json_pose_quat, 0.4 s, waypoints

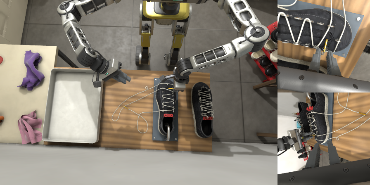R 484 -206 1062, 24 71 -66, 25 -71 -66, 20. L 482 46 943, 21 0 -98, -98 0 -21, 16. Base. Camera 687 -129 1866, -18 -2 -98, -5 100 -1
{"right": {"position": [0.484, -0.206, 1.062], "rotation": [0.377, -0.910, -0.069, -0.160], "gripper": 0.020}, "left": {"position": [0.482, 0.046, 0.943], "rotation": [0.077, -0.704, 0.702, -0.074], "gripper": 0.016}, "base": [0.000, 0.000, 0.000]}

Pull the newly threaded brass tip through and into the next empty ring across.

{"left": {"position": [0.479, 0.024, 0.957]}}
